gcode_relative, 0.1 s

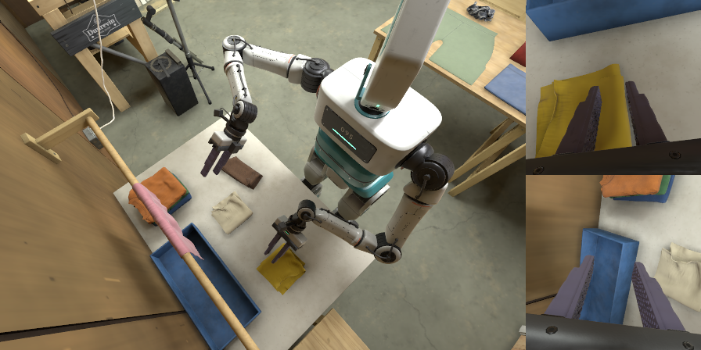R 522 -250 289, 71 2 -70, -70 -3 -71, 50. L 520 87 59, 69 7 -72, 4 -100 -7, 32. Base. Camera 611 214 1152, -24 -35 -91, -78 62 -4

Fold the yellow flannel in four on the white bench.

T2 G91 G1 X0.1 Y-0.4 Z-0.9 A0.3 B-0.3 C0.0 S32.3
